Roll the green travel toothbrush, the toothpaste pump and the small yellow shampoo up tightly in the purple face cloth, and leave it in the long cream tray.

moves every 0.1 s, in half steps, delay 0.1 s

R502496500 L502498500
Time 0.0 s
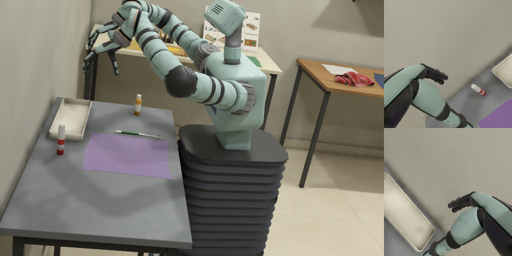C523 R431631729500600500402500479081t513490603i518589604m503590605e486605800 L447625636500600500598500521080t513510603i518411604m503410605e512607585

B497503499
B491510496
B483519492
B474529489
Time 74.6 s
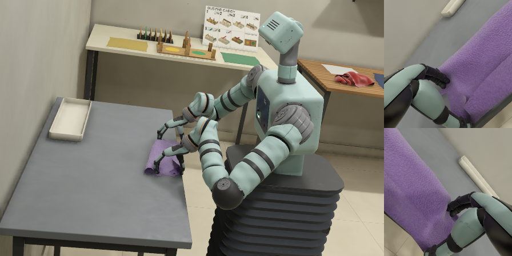C523 R512700685496600499400496491071t513494603i518579605m503577605e554689753 L514700625498600500600502509073t513507603i518420605m503422605e558676557

R492458499t500508501i500493501m500496500 L490458499t499490502i500505501m500504500
R484460497500504498500t500513501i500489501m500493500 L476460496500504500500
R476468496502510498500t500503500i500498500m500500499 L461466489500510500500m500504500
R469478495502516496500t500498500i500502500m500502500e468484475 L448476485500516500500
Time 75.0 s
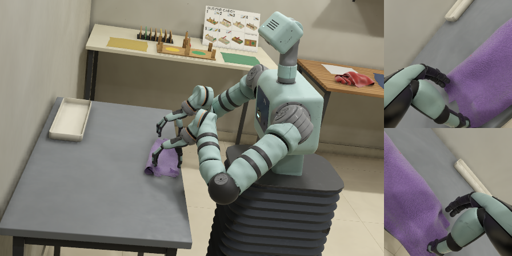C523 R509693685496600499400496492057t513505605i518574606m503575605e550688749 L511693624498600500600502508065t512500604i518422605m503422605e554672557

R467484495500518496500m500503500e465474487 L442484483500518500500t500499500
R472488497500516498500e465470495 L446488483500516500500
R478492500500512498500e472476499 L457490488502514500500
R490492499500508500500e484486497 L477494494
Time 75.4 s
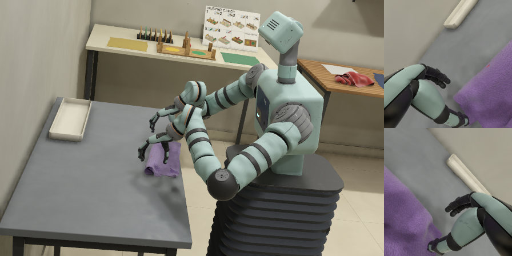C523 R502690684499600500400499505060t513503605i518576606m503576605e542683746 L498690621499600500600501496062t512498604i518423605m503423605e553668556

hold
L502496500
hold
hold
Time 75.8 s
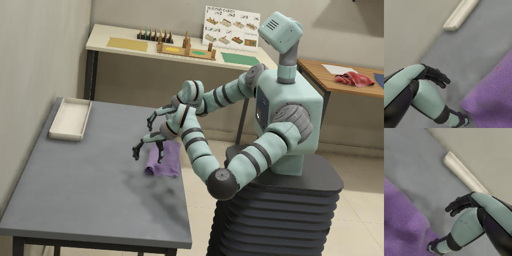C523 R500689684499600500400499508061t513503605i518576606m503576605e540681746 L495689620499600500600501493062t512498604i518423605m503423605e553667555

R502498500 L502498500
R504498498 L504498498 B500499500
R506498495 L506498495 B501497500
R505496493 L505498493 B501496500
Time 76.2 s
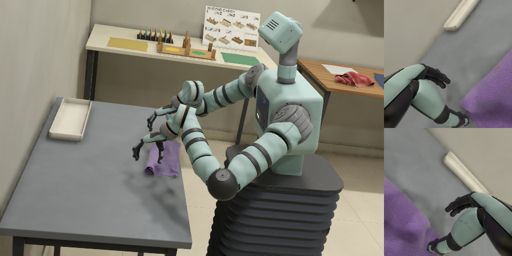C523 R501690683499600500400499508061t513503605i518576606m503576605e540681746 L495689620499600501600501493062t512498604i518423605m503423605e553668555

R505498491 L505498493 B501495500
R507496489 L507496489 B502494500
R509496487 L507496487 B503493500
R509496485 L507496485 B503492500
